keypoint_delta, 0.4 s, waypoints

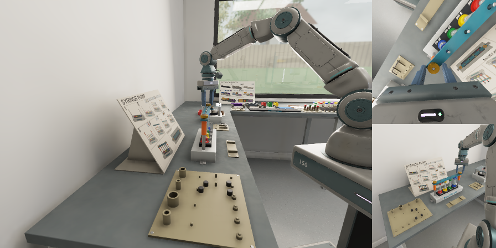R 115 144 945, 1 100 -1, -81 0 -59, 42. Camera 338, 0 26 96, 100 1 0

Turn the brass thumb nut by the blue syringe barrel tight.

R500500500467501476534500526
